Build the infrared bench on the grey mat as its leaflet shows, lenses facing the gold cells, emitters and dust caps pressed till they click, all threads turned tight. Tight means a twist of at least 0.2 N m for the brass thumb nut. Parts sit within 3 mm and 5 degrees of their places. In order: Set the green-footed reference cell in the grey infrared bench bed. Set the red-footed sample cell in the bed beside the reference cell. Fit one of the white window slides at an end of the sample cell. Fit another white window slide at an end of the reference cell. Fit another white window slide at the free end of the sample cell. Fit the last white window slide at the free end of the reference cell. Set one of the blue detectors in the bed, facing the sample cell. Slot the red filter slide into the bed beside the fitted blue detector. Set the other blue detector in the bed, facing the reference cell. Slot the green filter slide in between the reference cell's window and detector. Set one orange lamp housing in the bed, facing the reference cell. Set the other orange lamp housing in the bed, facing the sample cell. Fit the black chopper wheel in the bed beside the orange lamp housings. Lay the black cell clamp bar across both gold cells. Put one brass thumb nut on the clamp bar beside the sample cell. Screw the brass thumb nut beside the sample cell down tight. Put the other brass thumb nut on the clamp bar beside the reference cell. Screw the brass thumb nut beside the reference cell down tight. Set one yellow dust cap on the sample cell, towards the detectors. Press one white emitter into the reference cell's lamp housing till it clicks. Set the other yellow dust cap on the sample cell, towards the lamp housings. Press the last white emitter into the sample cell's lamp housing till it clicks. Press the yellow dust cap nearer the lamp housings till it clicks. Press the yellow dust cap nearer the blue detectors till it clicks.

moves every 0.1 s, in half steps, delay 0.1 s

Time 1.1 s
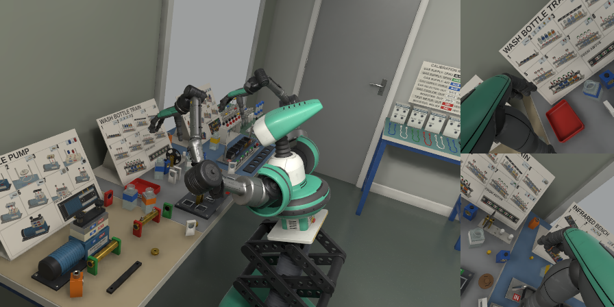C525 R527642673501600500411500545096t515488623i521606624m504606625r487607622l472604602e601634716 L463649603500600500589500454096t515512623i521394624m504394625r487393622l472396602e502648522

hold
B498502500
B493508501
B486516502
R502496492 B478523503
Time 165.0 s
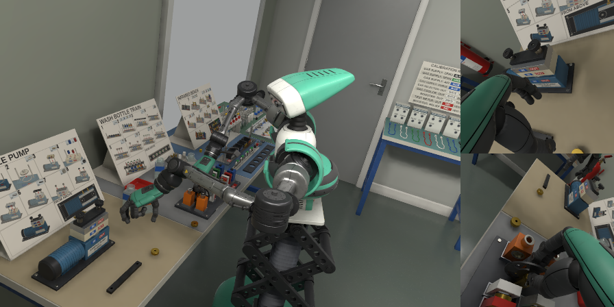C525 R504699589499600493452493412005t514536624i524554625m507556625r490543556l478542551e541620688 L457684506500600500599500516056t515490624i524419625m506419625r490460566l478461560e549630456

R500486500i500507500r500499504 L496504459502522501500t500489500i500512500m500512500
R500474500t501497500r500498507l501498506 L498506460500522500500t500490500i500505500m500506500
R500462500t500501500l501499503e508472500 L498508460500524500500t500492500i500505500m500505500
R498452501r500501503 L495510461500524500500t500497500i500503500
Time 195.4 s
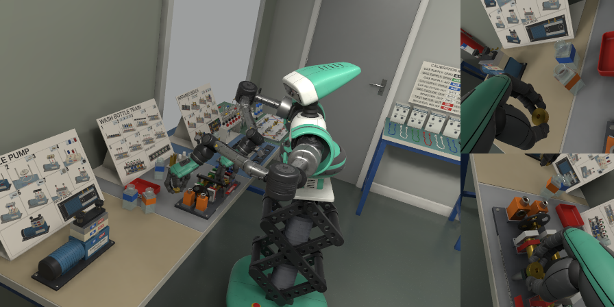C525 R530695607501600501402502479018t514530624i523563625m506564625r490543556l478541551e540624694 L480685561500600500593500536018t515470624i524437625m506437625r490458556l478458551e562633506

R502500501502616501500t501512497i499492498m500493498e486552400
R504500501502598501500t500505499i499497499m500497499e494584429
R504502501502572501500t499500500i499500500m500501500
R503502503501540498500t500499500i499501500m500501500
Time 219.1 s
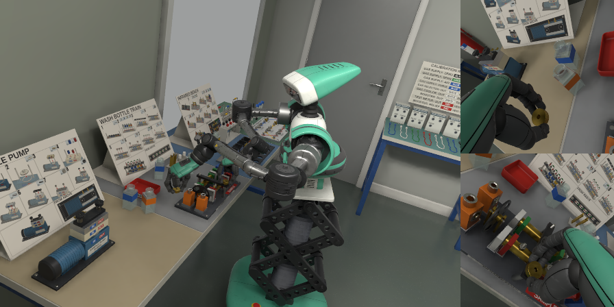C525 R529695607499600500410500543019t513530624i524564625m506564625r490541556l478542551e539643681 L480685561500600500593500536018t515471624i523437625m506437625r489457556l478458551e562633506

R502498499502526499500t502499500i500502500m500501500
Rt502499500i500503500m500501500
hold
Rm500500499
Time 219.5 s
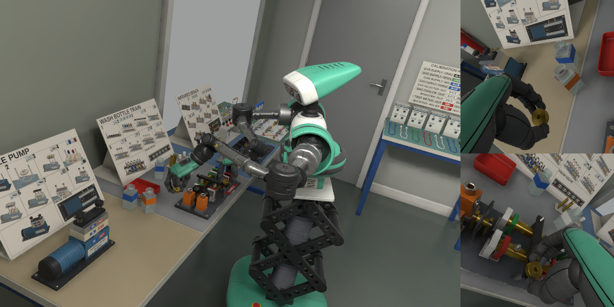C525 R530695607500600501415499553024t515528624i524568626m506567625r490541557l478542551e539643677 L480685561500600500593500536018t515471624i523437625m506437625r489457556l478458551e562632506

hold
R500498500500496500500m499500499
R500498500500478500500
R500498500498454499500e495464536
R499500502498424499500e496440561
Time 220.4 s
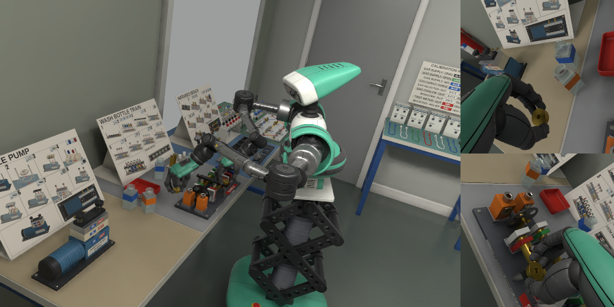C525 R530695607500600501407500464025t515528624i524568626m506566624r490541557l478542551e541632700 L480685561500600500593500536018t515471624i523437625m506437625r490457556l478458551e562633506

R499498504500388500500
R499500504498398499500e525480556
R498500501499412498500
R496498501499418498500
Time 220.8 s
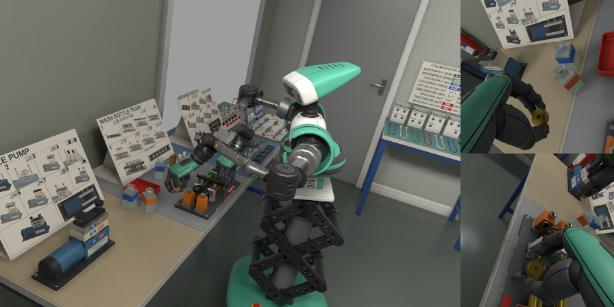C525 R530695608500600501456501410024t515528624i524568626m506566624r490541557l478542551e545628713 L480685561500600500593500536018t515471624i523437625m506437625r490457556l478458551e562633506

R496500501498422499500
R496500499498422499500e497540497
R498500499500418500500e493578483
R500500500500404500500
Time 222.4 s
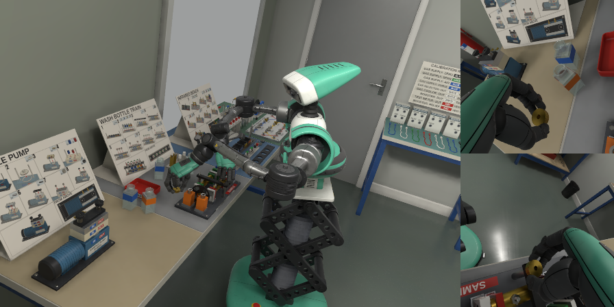C525 R529695608500600501514501401017t514533624i524565625m506564625r490540561l479540555e545640710 L480685561500600500593500536018t515471624i523437625m506437625r489457556l478458551e562633506

R502496499498590501500t504523491i497486495m500490496r500500497l500501498e512458531
R502496499500584500500t504521492i498487496m500491496l500500498
R502496499500584500500t504519493i498488497m500492497r500501497l500500498
R502496499500584500500t504518494i498489497l500501498
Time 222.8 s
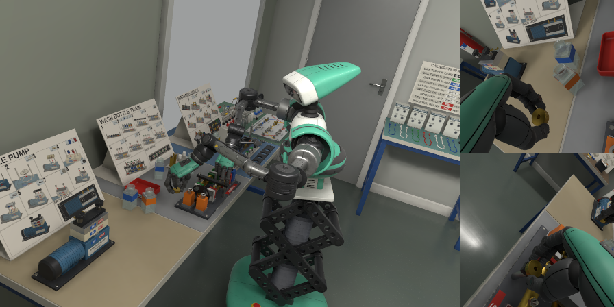C525 R529695608501600501461501408017t514532624i524565625m506564625r490541558l479541553e546634714 L480685561500600500593500536018t515471624i523437625m506437625r490457556l478458551e562633506

R503496497499594502500m500493497
R501496496499606502500t503517495r499501499l500501499
R502496494499612502500i499490497m500493498
R502496494500614500500m500494498r500502499e473526402
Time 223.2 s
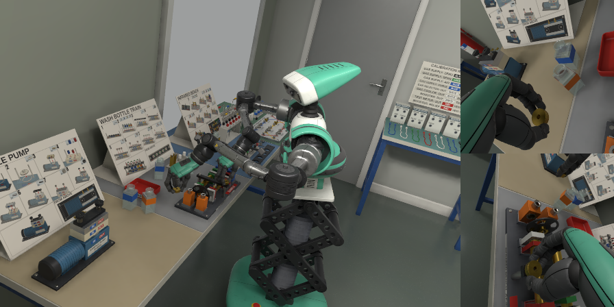C525 R530695608500600500410500457018t514531624i524564625m506563625r490542556l478542551e542638704 L480685561500600500593500536018t515471624i523437625m506437625r490457556l478458551e562633506

R501496496500614500500t504517495 Lt501477492m500508497
R502496494502614501500t504515495i499493498m500495498e485510385
R502496494502598501500t502507498i499497499m500498499r499500500e492498403
R501496496502574501500t501500500i500501500m499500500r500499500
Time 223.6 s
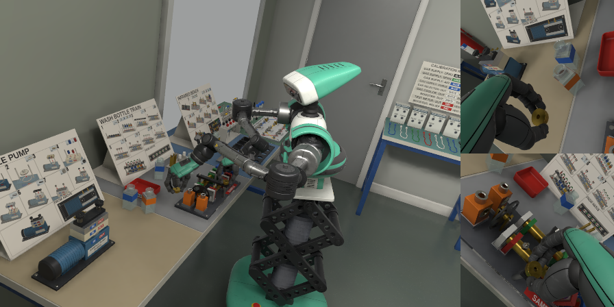C525 R530695607500600499406500534019t512531624i524564625m506564625r490543556l478542551e539641683 L480685561500600500593500536018t513470624i523438625m507437626r489457556l478458551e562633506

R501496498502544501500t501499500i500501500m500501500r500499500
R501498498502520499500t501499500i500502500 Lt504477492m499510496
Rt501498500i500502500m500501500
Rt501498500i500502500m500502499
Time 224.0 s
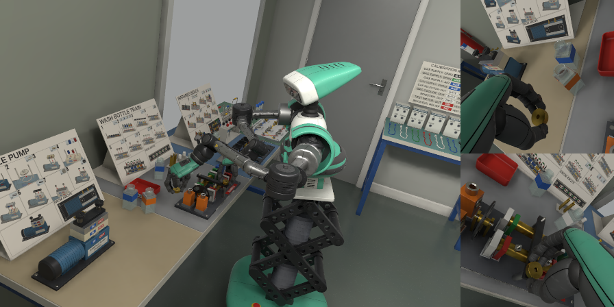C525 R529695607500600500415500552024t513528624i524567625m506567626r490542556l478542551e539643678 L480685561500600500593500536018t513470624i523438625m506437626r490457556l478458551e562632506

R502500501500498500500i500501500
R502500501500482500500
R501500502500460500500t500499500m500499500r500499502l500499501e495468530
R501500502500432500500t501499500l500500502e495440551
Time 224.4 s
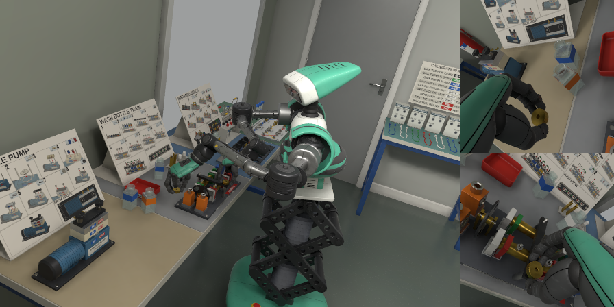C525 R530695607500600500406500534026t513527624i524568625m506568625r490541557l478541552e538640681 L480685561500600500593500536018t513470624i523438625m506437626r490457556l478458551e562632506

R501500504500406500500l500500503
R501498504500392500500r500500502
R501498504500388500500
R499498504500386500500r500498503l500500502
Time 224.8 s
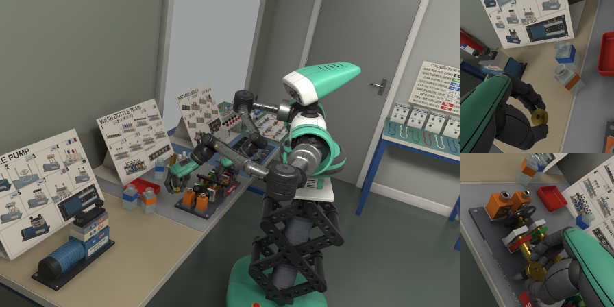C525 R530695608500600501405500468027t514526624i524568625m506567625r490541559l478542554e540632699 L480685561500600500593500536018t513470624i523438625m506437626r490457556l478458551e562633506

R499498504500386500500r500498503l501498503e531484591
R499500502498396499500t501500500r500498503l501498503
R498500501498410499500r500500502l501499503 Lt505477492
R498500501499418498500r500500502
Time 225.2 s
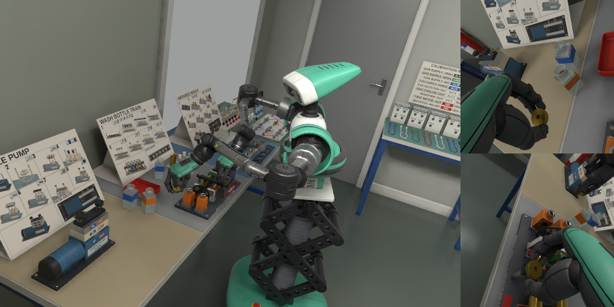C525 R530695608499600501453501412027t515526624i524568625m506567625r490539563l479540558e545629713 L480685561500600500593500536018t514470624i523437625m506437626r490457556l478458551e562633506

R496500501499420498500l500500501
R496498499498422499500r500501501
R498500499498420499500r500501501e493566488
R500502500500408500500e489584467
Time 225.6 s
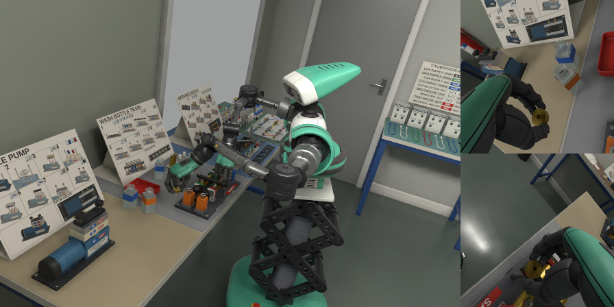C525 R529695608500600500509500400027t515526624i524568625m506567625r490540564l478540559e545634712 L480685561500600500593500536018t515471624i523437625m506437625r489457556l478458551e562633506

R500502500501394498500
R501500498500388500500r500500501
R501500498500390500500t500503500m500501500l500499501
R501500498500408500500t500505500e481500417
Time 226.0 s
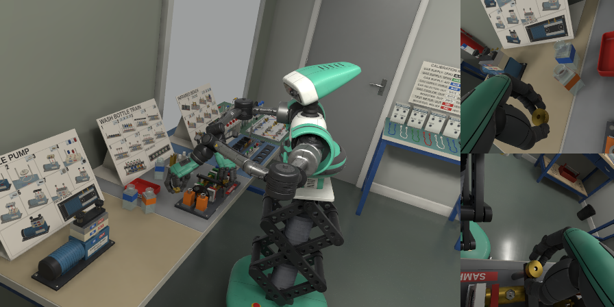C525 R529695608500600499582499442025t515527624i524568625m506568625r490540566l478539559e541645697 L480685561500600500593500536018t515471624i523437625m506437625r489457556l478458551e562632506

R500498500500438500500t500505500
R499500502502488501500t500503499i499498500m500498500
R501500502502534501500t501513496i499492498m500493498r500501498l501501498
R501500502501576502500t502525490i498487496m500488495r500500497e514496571
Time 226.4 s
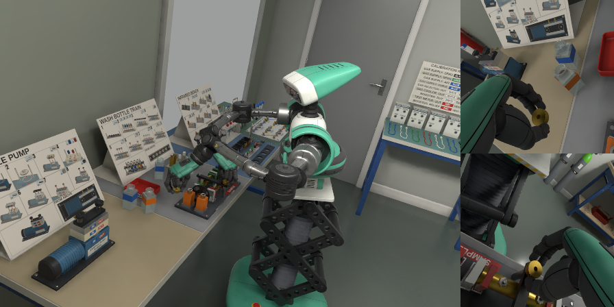C525 R529695608500600500585500447021t515530624i524566625m506566625r490540565l479539559e540644693 L480685561500600500593500536018t515471624i523437625m506437625r490457556l478458551e562633506

R501498502499600502500t504532486i498484495m499485494l501501497
R501498502498608501500r500500497e525476589
R500498500498608501500i498484495m499484494r500500497l500500498 Lt502477492
R500496500498598499500r500500497l500500498
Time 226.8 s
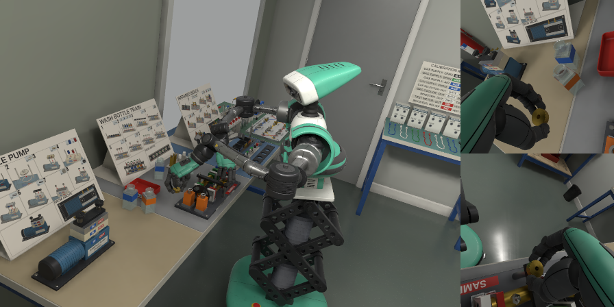C525 R529695608500600500517500402017t515533623i524564625m505565625r491540561l479540555e545640710 L481685561500600500593500536018t515471624i523437625m506437625r489457556l478458551e562632506

R501496498498588499500t504529488i497485495m500485494r500500497l500500498
R500496500500582500500t504527488i497486495m500486494l500501498
R500496500500582500500t503525490i498488496m500488495r500501498l500501498e501486502
R500498500500584500500t503523491i498489496m500489495l500501498
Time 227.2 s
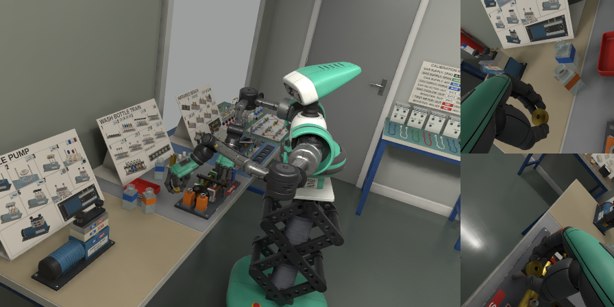C525 R530695608500600501459501409018t515532624i524564625m506565625r491541558l479541553e546633714 L480685561500600500593500536018t514471624i523437625m506437625r489457556l478458551e562632506

R501496498500592500500t502522492i498489497m500489496r499501498l500501498
R499496498499602502500t502521493i498490497m500489496
R499496498499610502500t502520493r499501499e471516422
R499496498499614502500m499490496r500502499
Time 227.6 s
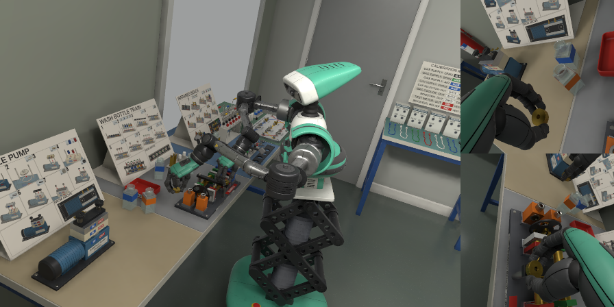C525 R530695608500600500408500461018t515532624i524564625m507565625r490542556l478542551e542637705 L480685561500600500593500536018t514471624i523437625m506437625r489457556l478458551e562632506

R499496498500614500500t502520493e475522394
R501496498500614500500i499491497m499491496e485518391
R501496498502604501500t501511497i499495499m500495498e491502399
R501496498502582501500t500501500i500499500m500499500r500499500
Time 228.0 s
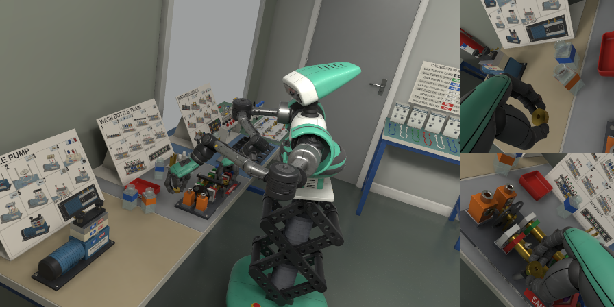C525 R530695607500600500404500529019t515531624i524564625m506565625r490543556l478542551e539641684 L480685561500600500593500536018t514471624i523437625m506437625r489457556l478458551e562632506

R500496500502554501500t501499500i500501500m500501500
R502498501500526500500t501499500i500502500m500501500
Rt501498500i500503500m500502500
hold
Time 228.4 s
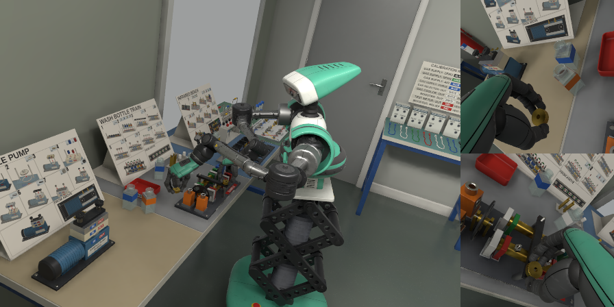C525 R530695607500600500415500552023t515529624i524567625m506568626r490542556l478542551e539643678 L480685561500600500593500536018t514471624i523437625m506437625r489457556l478458551e562633506

hold
R500500500m500499500
R500500500500496500500
R499500502500478500500i500499500e497482516
R498500501500456500500m500499500
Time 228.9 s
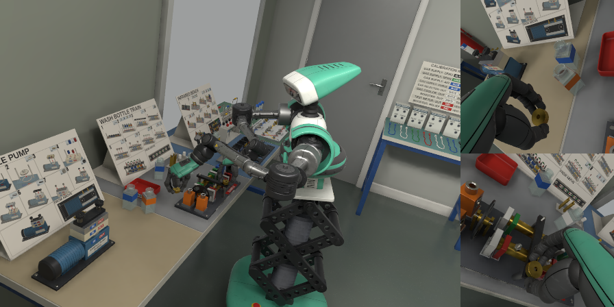C525 R530695607500600500413500550025t515528624i524568625m506568626r490542556l478542551e539642679 L480685561500600500593500536018t514471624i523437625m506437625r490457556l478458551e562633506

R498498501501426498500m500499499
R499498502501402498500t500498500r500498503l500498504e505466587
R501498504500390500500
R501500504499386502500t499499500r500499502l501499502e522472607
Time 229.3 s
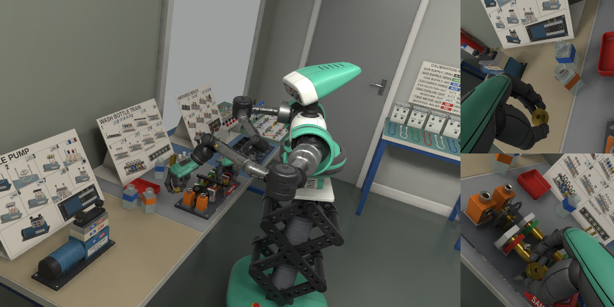C525 R529695607501600501400501494025t516527624i524567625m506567625r490540558l478540553e540635695 L480685561500600500593500536018t514471624i523437625m506437625r490457556l478458551e562632506

R501500504500386500500r500500502l501500502
R499498502500388500500r500500505l501499504
R499498502498398499500i500501500r500501504e524468553
R498498501498412499500m500501501r500501503l500500502
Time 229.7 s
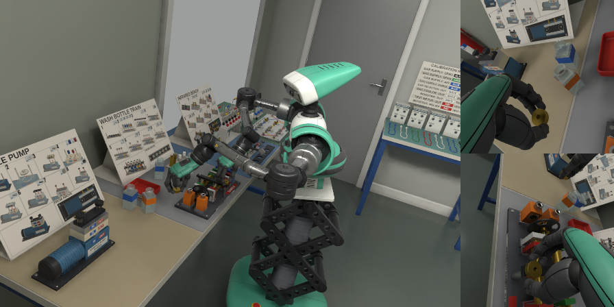C525 R530695608499600502436501423026t515526624i524567625m506567625r490540562l479539557e545630711 L480685561500600500593500536018t514471624i523437625m506437625r489457556l478458551e562633506

R496498501498422499500r500500502l500500501
R496498501498424499500
R496500501499426498500r500500502
R498500499501422498500l500500501e493558489
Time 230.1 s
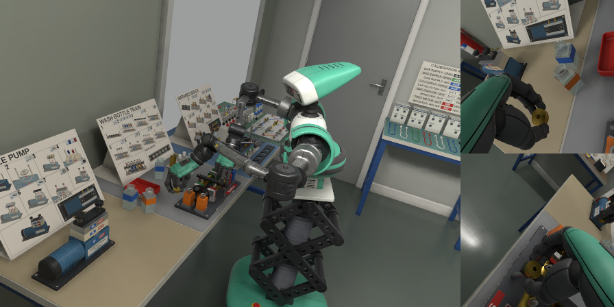C525 R529695608499600501495501400027t515526624i524568625m506568626r490540565l479539559e545630713 L480685561500600500593500536018t514471624i523437625m506437625r490457556l478458551e562632506

R500500500500410500500e490584472
R500502500500398500500
R500502500500392500500
R501500498500390500500t500503500i500497500m500497500
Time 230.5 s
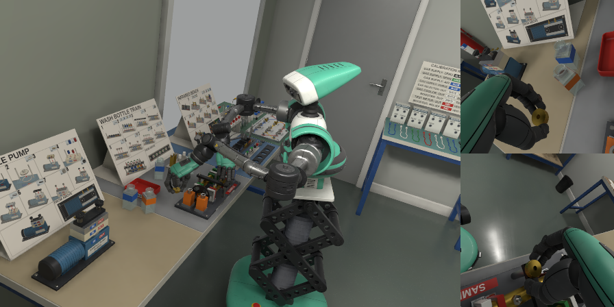C525 R529695608499600500561500421027t515526624i524568625m506568626r490540566l478539560e542643703 L480685561500600500593500536018t514471624i523437625m506437625r490457556l478458551e562632506

R501498498500406500500t500505500m500494500e482504415
R501498498500434500500t500505500i500499500m500499500
R499500502502482501500t501506498i499497499m500497498r500500499l500500499
R499500502502530501500t501515495i498492498m500492496r500500497l501500497
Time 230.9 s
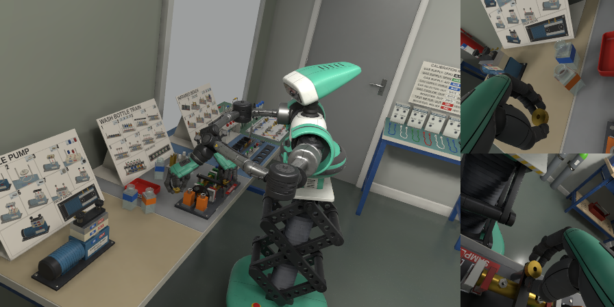C525 R529695607500600499591500458022t515529625i524567626m506566626r490540566l478539560e540644690 L480685561500600500593500536018t514471624i523437625m506437625r490457556l478458551e562632506

R499500504500572500500t501518494i498491497m500490496e511494568
R499500504499598502500t502520493i499489497m500489496r500500497l501501497
R499498502499610502500t503521492i499488496m499488495r500500497
R499498502499610502500t503525490i498486496m499485494l500500498e524462578
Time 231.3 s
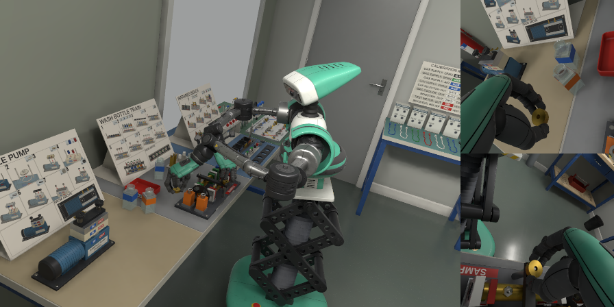C525 R529695608499600501547501412018t515532623i525565625m506565625r490540562l479540556e543642706 L481685561500600500593500536018t514471624i523437625m506437625r489457556l478458551e562633506

R502498501498600501500t504527489i497485495m499485494r500500497l500500498
R502496501498588501500m500487494l500500498
R502496501498582499500t503525489m500489495r500500497l500501498e509470519
R501498498498582499500t503523490i497487495l500501498
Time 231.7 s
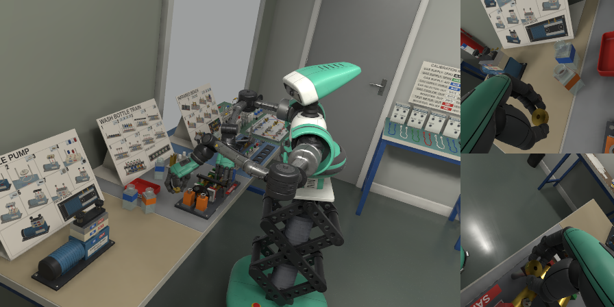C525 R529695608500600501481501402016t515533623i525565625m505563625r491540559l479540553e546634714 L480685561500600500593500536018t514471624i523437625m506437625r490457556l478458551e562633506

R501496498500584500500t503521492i497488496m501491496r499501498l500501498
R501496496500590500500t503520492
R501496496499600502500l500501499
R501496496499610502500r500501499e473520431
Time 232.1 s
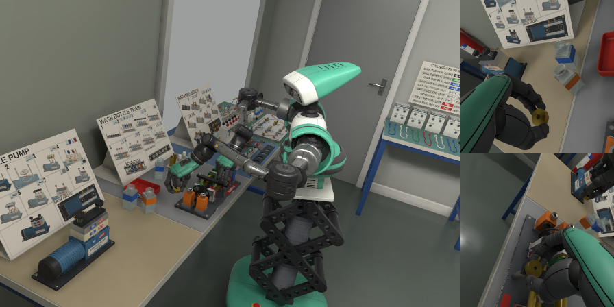C525 R530696608500600501425501433017t515532623i524565625m506563625r490541557l478541551e544636710 L480685561500600500593500536018t514471624i523437625m506437625r490457556l478458551e562633506

R499496496499614502500
R500496494500614500500t503522492r500502499e475520394
R499496496500614500500e482516386
R499496496502606501500t503514496i499494498m500495498e489502397
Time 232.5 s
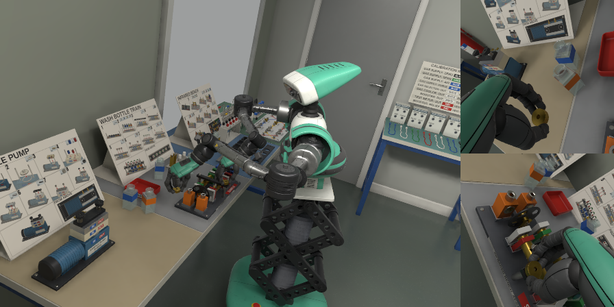C525 R530696608501600500400501510017t513531623i524564625m506563625r490543556l478542551e539640690 L480685561500600500593500536018t514471624i523437625m506437625r490457556l478458551e562632506

R499496496502584501500t501502500i500499500m500499500r500499500
R501496498502558501500t502499500i500501500m500501500e501508448
Rt502499500i500502500
R502498501502508499500t502499500i500502500m500501499
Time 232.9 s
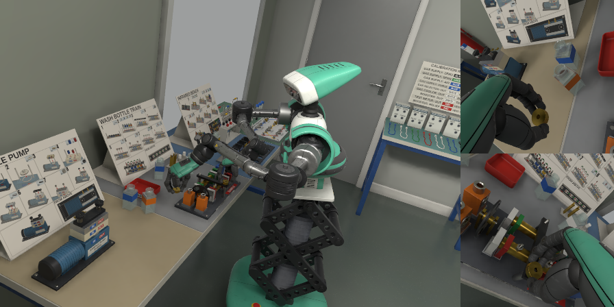C525 R529695607500600500414500551021t513529624i524565625m506566625r490542556l478542551e539641678 L480685561500600500593500536018t514471624i523437625m506437625r490457556l478458551e562633506

hold
hold
R501500498500500500500
R501500498500498500500
R500500500498482499500
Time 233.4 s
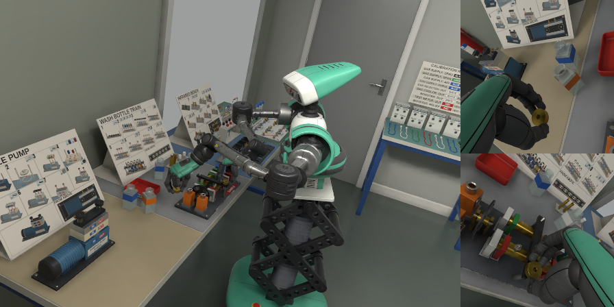C525 R529695607500600501414500552023t514529624i524567625m506566625r490542556l478542551e539641677 L480685561500600500593500536018t514471624i523437625m506437625r489457556l478458551e562633506

R500500500498460499500m500499500
R499500502498430499500i500499500
R499500502500404500500e503464587
R501498502500390500500
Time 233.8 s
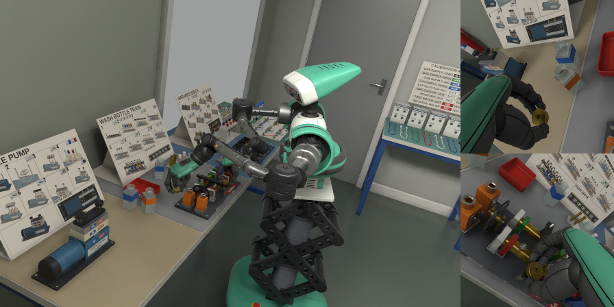C525 R529695607500600500400500507023t515528624i524566625m506566625r490542556l478542551e539637689 L480685561500600500593500536018t514471624i523437625m506437625r489457556l478458551e562633506

R501498504500386500500t500500499e521472609
R499500504500386500500t499501499
R499498504498388499500e530478582
R499500502498398499500e524468559
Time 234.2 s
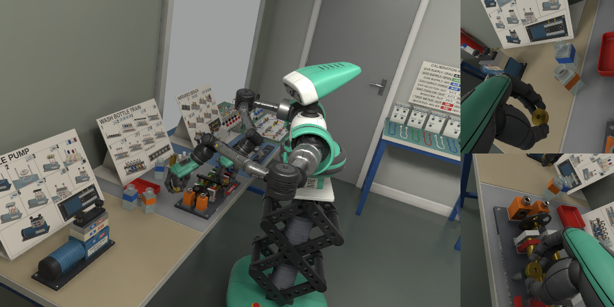C525 R530695608500600501428501431023t514528623i524566625m506566625r490542556l478542551e544631709 L480685561500600500593500536018t514471624i523437625m506437625r490457556l478458551e562632506

R498498501498412499500
R496498501498422499500
R496498501498424499500
R496500501500426500500
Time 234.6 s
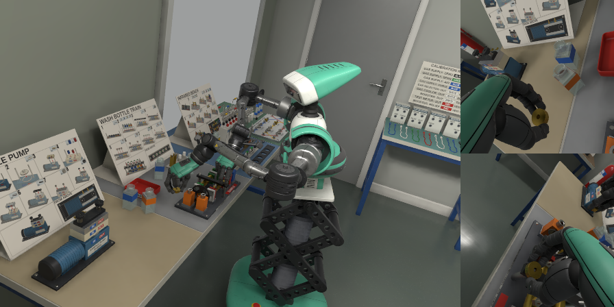C525 R529695608500600501473501404023t514528623i525566625m506566625r490542556l478542551e546628713 L480685561500600500593500536018t514471624i523437625m506437625r489457556l478458551e562633506

R498500499500424500500e493562488
R498500499501410498500e490584472
R499502502501396498500
R500502500500388500500
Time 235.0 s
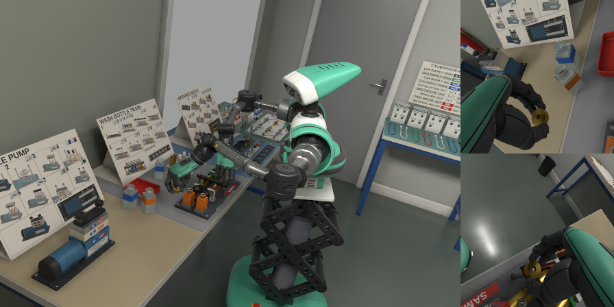C525 R529695608500600501533501406023t514528623i525567625m506566625r490542556l478542551e543641707 L480685561500600500593500536018t514471624i523437625m506437625r489457556l478458551e562632506

R501500498500388500500t501499501i499500500m501501501r500498510l501497509
R501498498500406500500t501502501e480504413
R500498500500430500500m500501500
R499498502500460500500t500503501
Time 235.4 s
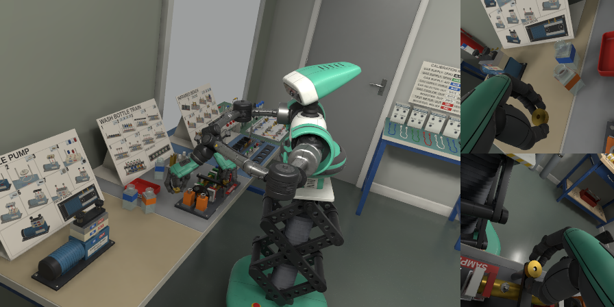C525 R529695607500600500590500456023t515529624i524568625m507567625r490540565l479539559e539644690 L480685561500600500593500536018t514471624i523437625m506437625r489457556l478458551e562632506

R502500501t501505499i499497499m500496499l500501500
Rt502517495i499490498m500490497r500501498l500500498
Rt503528488i498484495m499485494r500500497l501500497
R500500500502502501500t504531486i498484495m499485494r500500497l501500497
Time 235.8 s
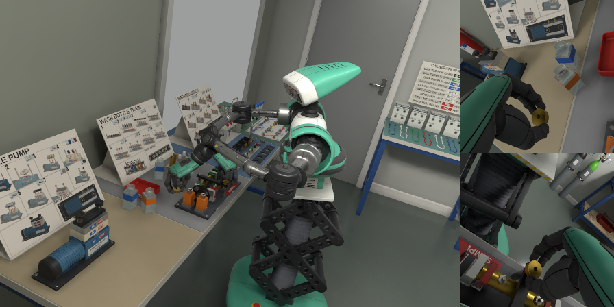C525 R529695607500600500593499462019t515532624i524566625m506564625r490540565l479539559e539644688 L480685561500600500593500536018t514471624i523437625m506437625r489457556l478458551e562632506

R500500500502518501500i498483495m499485494r500500497l501500497
R500498500499538502500t504529487i498484495r500500497
R501498502499562502500t503527489m500487495r500500497l500500498e509496561
R501500502500582500500t503524491i497486496m501490496r500500497l500500498
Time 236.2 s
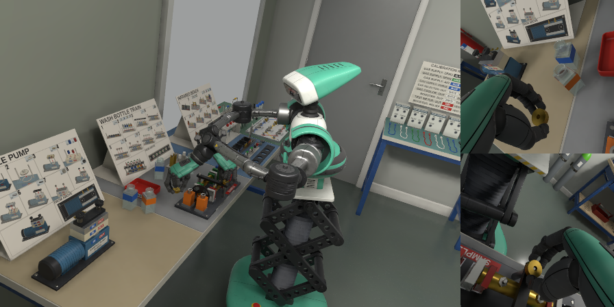C525 R529695607500600500584500445016t515533624i525565625m505562624r490540561l479539555e540644695 L480685561500600500593500536018t514471624i523437625m506437625r489457556l478458551e562633506

R501500502500592500500t503521492i497488496m501491496l500501498e519484581
R501500502499594502500t504518494i498490497m500492497r500501498l500501498
R502498501498592501500t504516494i498491497m500492497r500501498
R500498500498590501500t505514495i498492498m500493497l500501499e516452544
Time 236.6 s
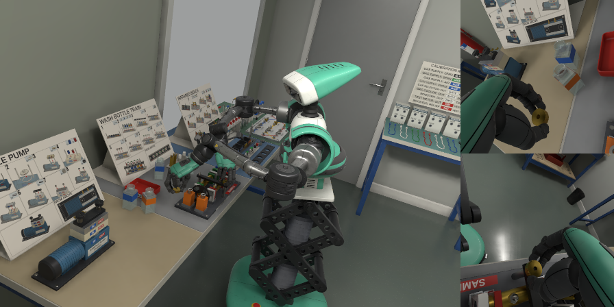C525 R529695608500600501533501406017t512532624i524565625m506564625r490541558l479540552e544640710 L480685561500600500593500536018t514471624i523437625m506437625r489457556l478458551e562633506

R502498501498588499500r499501499l500501499e513458533
R504498501500586500500t507517495i498492498m499492497e511502520
R502498499500574500500t508520493i498490497m499490496r500501499l500501499e506530508
R501498498498554499500t510521493m499489496r500502499
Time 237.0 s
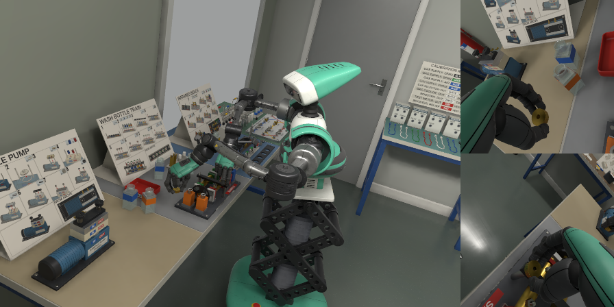C525 R529695608500600501472501404017t509532623i524564625m506564625r490542557l478541551e547638715 L480685561500600500593500536018t514471624i523437625m506437625r489457556l478458551e562632506

R502498501500496500500t512520493i498490497m500491497
Rt513520493m500492497
hold
Ri497488496
